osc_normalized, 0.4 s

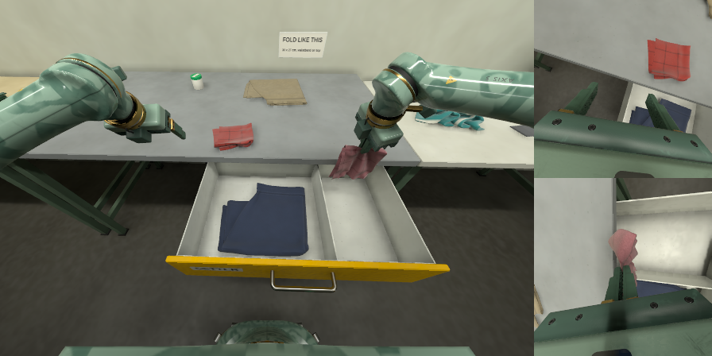R 570 -275 943, 27 -18 -95, -95 -21 -23, 3. L 575 277 981, 55 2 -83, 7 -100 2, 85. Base. Head 0 50. Camera 182 0 1276, 64 0 -77, 0 -100 0

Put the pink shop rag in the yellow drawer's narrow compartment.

[-0.049, -0.020, -0.198, 0.095, -0.145, -0.281, 1.00, 0.000, 0.000, 0.000, 0.000, 0.000, 0.000, -0.54, 0.000, 0.000, 0.000, 0.000, 0.000]
